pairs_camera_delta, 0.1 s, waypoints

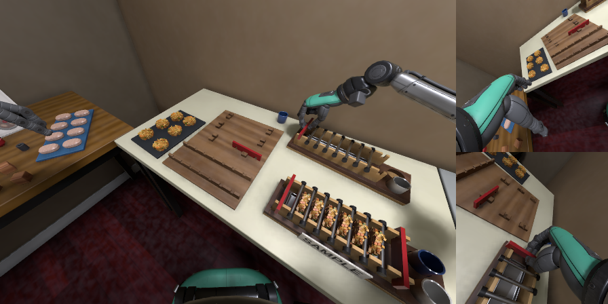R 283 -95 545, 3 66 75, -76 -48 45, 4, tips 15 37 124, 24 55 125, 6 56 125, -10 42 56, -22 42 51. L -404 -6 277, 0 67 74, -41 68 -61, 96, tips 15 12 123, 21 -106 124, 4 -106 125, -13 -107 122, -28 -104 102. Base. Camera 423, 0 -67 -74

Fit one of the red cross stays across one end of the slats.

R: position x=+0 y=+5 z=+6 grip=-4 thumb thumb_x=+1 thumb_y=+9 thumb_z=-3 index index_x=-1 index_y=-5 index_z=-2 middle middle_x=+0 middle_y=-5 middle_z=-2 ring ring_x=+0 ring_y=+0 ring_z=+0 little little_x=+0 little_y=+0 little_z=+0 | L: position x=+0 y=+0 z=+0 rotation rx=+0.1 ry=-0.5 rz=-0.2 | base forward=+0 left=+0 turn_left=+0.0
